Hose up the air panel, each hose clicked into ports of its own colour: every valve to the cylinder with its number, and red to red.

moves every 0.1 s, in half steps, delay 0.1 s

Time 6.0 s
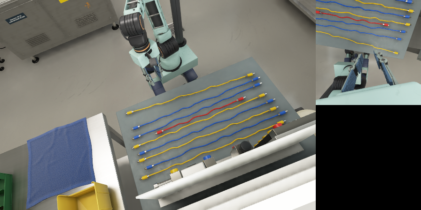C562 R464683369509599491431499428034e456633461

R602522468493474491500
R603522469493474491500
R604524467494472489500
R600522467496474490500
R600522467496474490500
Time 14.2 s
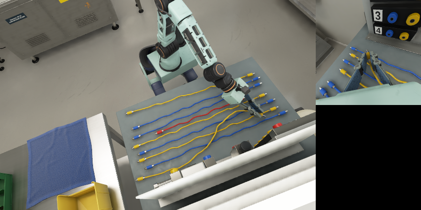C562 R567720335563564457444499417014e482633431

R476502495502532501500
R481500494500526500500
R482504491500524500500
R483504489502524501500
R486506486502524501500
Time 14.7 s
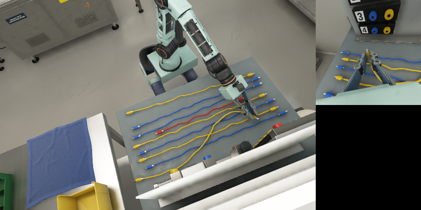C562 R561720333549564441424499435014e482632437

R486506481500524500500
R486504477500524500500
R485504468500526500500
R488504461500526500500
R493504458500524500500
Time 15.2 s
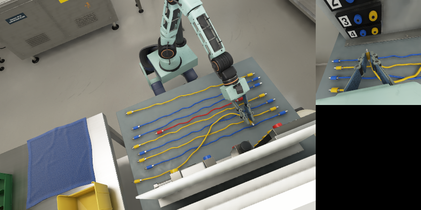C562 R558721328535565432411500454013e494635443

R498504458497518501500
R504502465497510501500
R503500476
R502500490
R501500498500500500500
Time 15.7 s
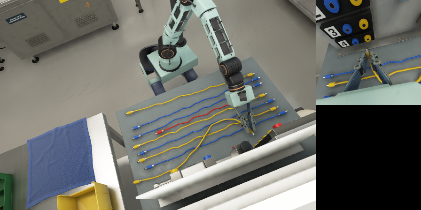C562 R557722318525564428406499466013e507640442

R500500500
hold
R500500504500498500500
R503500514500492500500
R505498526500486500500
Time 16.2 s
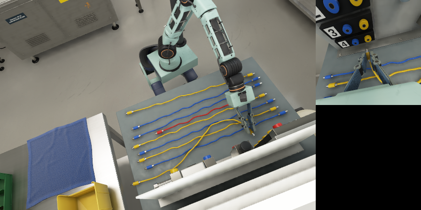C562 R557722318526564428406499466013e507639442

R506496533501480498500
R510498534503476499500
R509496530503476499500
R511496526500476500500
R512494524500478500500
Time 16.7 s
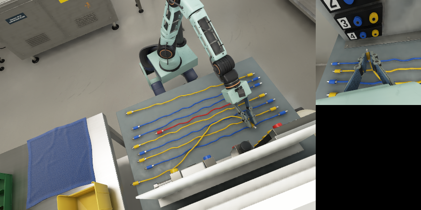C562 R559722326539565434414500449013e492634438

R511494520500480500500
R512496518500480500500
R513498516500480500500
R514496514501480498500
R518498514501474498500
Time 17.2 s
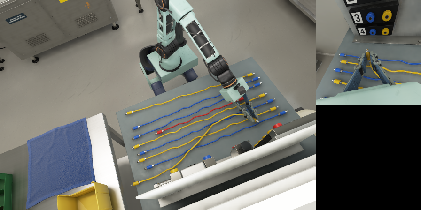C562 R562721331550564443425500434013e481633434

R523498514500466500500
R528498511500462500500
R529498509500460500500
R526500504500462500500
R527502502500462500500e514514456
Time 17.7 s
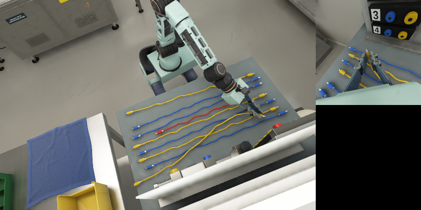C562 R569720334566565461449500414013e479634427

R529504497500462500500
R530502495498464499500
R529502492500464500500
R531502493500462500500
R532506491500464500500
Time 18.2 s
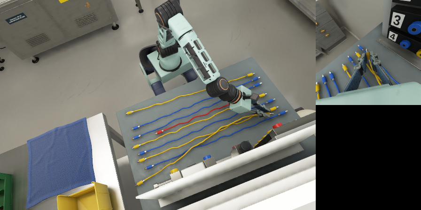C562 R577721334575565487482500402013e483639412

R532504491501464498500
R531504493501466498500
R529506492498468499500
R527508492498470499500
R524510488500474500500
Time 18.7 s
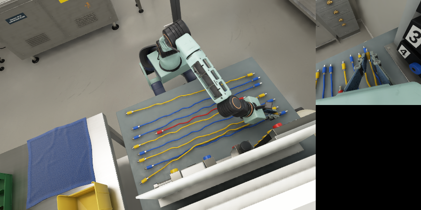C562 R585722332575564513516500401013e489651395

R521518485501480498500
R519526484501486498500
R514530482
R510528480
R504524484498500499500
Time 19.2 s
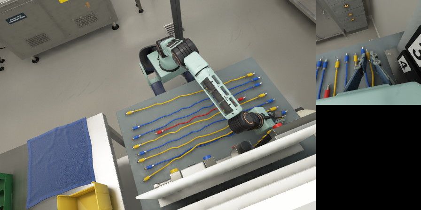C562 R591728328572564526533501406013e495665383

R503518488498500499511
R500510494
hold
R500500500
hold
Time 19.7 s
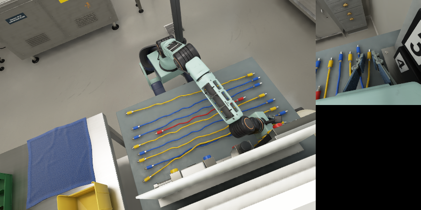C562 R592732325573564525533500406025e496668381

hold
R497484503499500508500
R493468506497500514500
R490452509492500519500
R487448510492500525500
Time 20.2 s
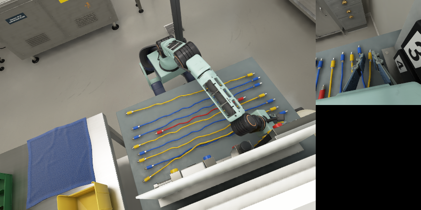C562 R591728326569568525533500406024e497666383

R490442509491500527500
R493450506491500527500
R503474499492500520500
R512498492495500513500
R516514487
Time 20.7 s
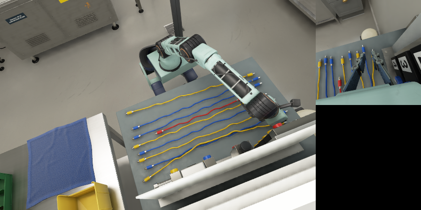C562 R589715327552583518533500406025e504664388

R516520487499500502500
R509514493
hold
hold
hold
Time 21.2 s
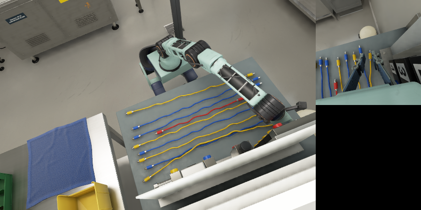C562 R592719325550585518533500406024e508670385

R501506498502504494500
R501514498505510487500
R500522500506514481500
R501526503505516476500
R499528502505518476500
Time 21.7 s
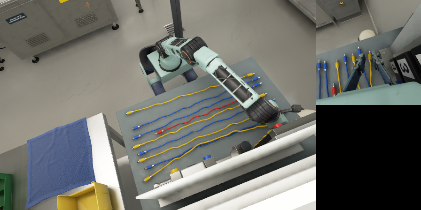C562 R592722325558580517527500404025e503665387

R497532501505516476500
R499532502504512480500
R498532499502508486500e486494498
R500524500501502492500
R500518500502500496500
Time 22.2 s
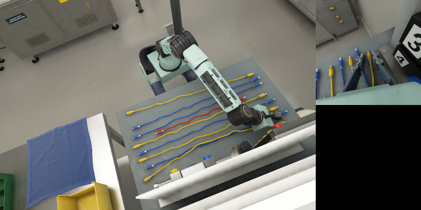C562 R592730325574566511514500401024e494658389

R500510500501500498500
hold
hold
R500502500500500500475
hold
hold
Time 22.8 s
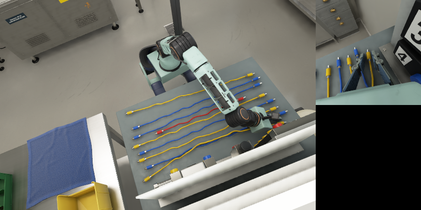C562 R592732325576564511514500401024e494659388

hold
hold
hold
hold
hold
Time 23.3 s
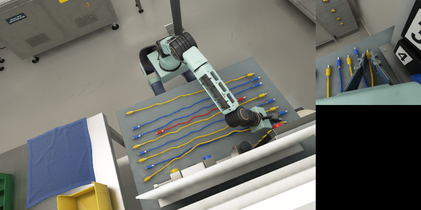C562 R592732325576564511514501401013e494659388

R497486507
R493472517500502500500
R484458524500508500500
R476456527500516500500
R468464526500526500500
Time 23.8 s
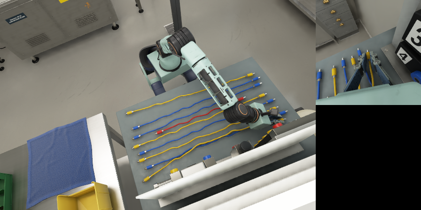C562 R590727328576564509511500401013e491654393

R466478521500532500500
R464488514500534500500
R464492509502536501500
R465496507501536503500
R467498508499534502500
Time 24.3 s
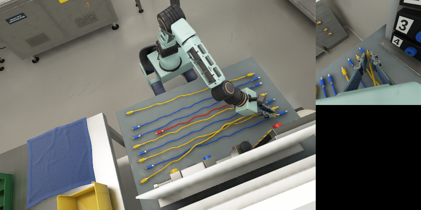C562 R580721333575564485481500402013e484640411

R467496508500534500500
R467498506502536501500
R468498504502536501500
R467500502499538502500
R465500501499536502500
